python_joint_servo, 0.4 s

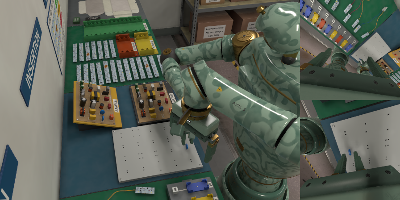R joints 78 30 -91 126 104 -111 43, 341 -82 46, 0 0 -100, 100 0 0, 23. L joints 148 36 -113 104 162 -108 125, 437 165 359, 0 0 -100, 50 -87 0, 110. Torso joints 278. Base. Camera 627 589 931, -14 -72 -68, -98 20 -1
right.servo_j([1.368, 0.522, -1.592, 2.206, 1.817, -1.941, 0.748])
right.gripper.move(0.023)
left.servo_j([2.575, 0.629, -1.972, 1.818, 2.832, -1.885, 2.173])
left.gripper.move(0.110)
torso.move(0.278)
base.move(0.000, 0.000, 0.000)

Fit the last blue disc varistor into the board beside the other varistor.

right.servo_j([1.321, 0.522, -1.601, 2.179, 1.754, -1.921, 0.715])
